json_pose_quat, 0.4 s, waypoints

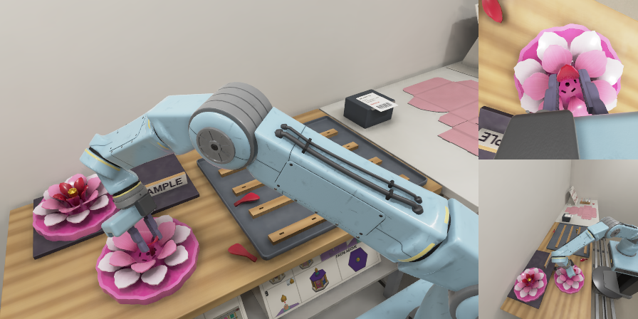R 505 367 75, -45 -18 -88, -53 85 9, 28. Base. Camera -27 386 615, 74 -32 -59, -45 -89 -8
{"arm": {"position": [0.505, 0.367, 0.075], "rotation": [0.247, 0.277, -0.928, 0.024], "gripper": 0.028}, "base": [0.000, 0.000, 0.000]}

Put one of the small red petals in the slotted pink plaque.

{"arm": {"position": [0.506, 0.369, 0.072], "rotation": [0.272, 0.269, -0.924, 0.027], "gripper": 0.019}}
